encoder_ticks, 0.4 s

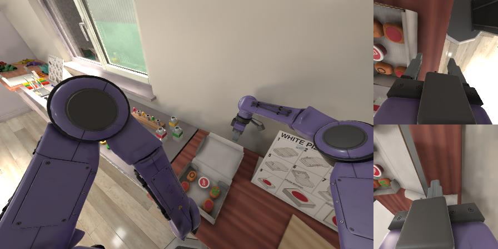R joints 114 17 37 59 -16 -85 -16, 623 -207 139, -8 4 -100, 87 -48 -9, 0. L joints 136 -10 50 138 -86 -33 26, 233 18 47, 10 -5 -99, -87 48 -11, 66. Torso joints 784. Base. Camera 132 10 666, 73 9 -68, 12 -99 0
3340,2246,2475,2725,1869,1078,1866,0,3595,1939,2616,3620,1071,1669,2345,66,784,0,0,2048

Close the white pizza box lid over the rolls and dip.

3256,2234,2477,2697,1889,1098,1831,0,3583,1925,2606,3617,1039,1678,2377,94,784,0,0,2048
